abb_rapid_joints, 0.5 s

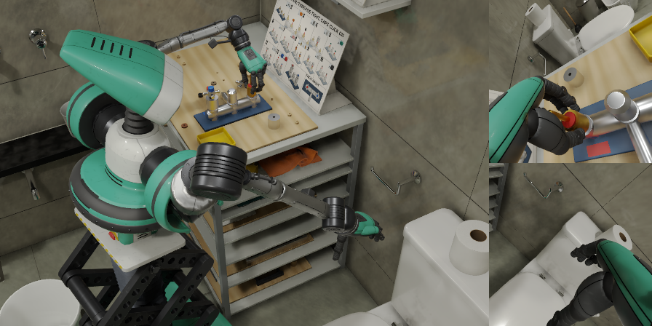R joints 25 146 -51 128 -7 13 129, 362 -469 932, 0 0 -100, 100 0 0, 96, tips 15 -12 123, 21 106 124, 4 106 125, -13 107 122, -28 104 102. L joints 98 39 -83 52 122 -86 -80, 617 236 933, 1 -1 -100, 2 100 -1, 24, tips 17 -25 124, 25 -64 126, 5 -65 125, -10 -43 56, -22 -42 51. Torso joints 201. Base. Camera -407 -1040 2045, 45 59 -67, 77 -63 -4
T_ROB_R: MoveAbsJ [24.8,146.2,-51.0,127.7,-7.1,12.7,128.7], vmax, fine, tool0;
T_ROB_R: g_MoveTo 96.0;
T_ROB_R: Set_thumb [14.9,-12.0,123.1];
T_ROB_R: Set_index [21.1,105.7,124.2];
T_ROB_R: Set_middle [4.0,106.3,125.3];
T_ROB_R: Set_ring [-12.5,106.7,121.6];
T_ROB_R: Set_little [-28.2,104.4,102.2];
T_ROB_L: MoveAbsJ [98.1,39.2,-83.0,51.6,122.2,-85.7,-79.7], vmax, fine, tool0;
T_ROB_L: g_MoveTo 24.3;
T_ROB_L: Set_thumb [17.1,-25.1,124.3];
T_ROB_L: Set_index [24.6,-63.8,125.7];
T_ROB_L: Set_middle [5.3,-65.0,125.3];
T_ROB_L: Set_ring [-9.8,-42.5,55.9];
T_ROB_L: Set_little [-21.9,-42.0,51.0];
Set_torso [200.8];
Set_base [0.0,0.0,0.0];

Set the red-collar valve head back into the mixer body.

T_ROB_R: MoveAbsJ [24.8,146.2,-51.0,127.6,-7.1,12.8,128.7], vmax, fine, tool0;
T_ROB_L: MoveAbsJ [98.2,39.0,-83.0,51.3,122.0,-85.6,-79.3], vmax, fine, tool0;
T_ROB_L: g_MoveTo 27.4;
T_ROB_L: Set_thumb [17.2,-23.3,124.4];
T_ROB_L: Set_index [24.6,-64.9,125.7];
T_ROB_L: Set_middle [5.3,-67.1,125.6];
T_ROB_L: Set_ring [-10.7,-42.3,55.6];
T_ROB_L: Set_little [-21.6,-42.0,50.9];
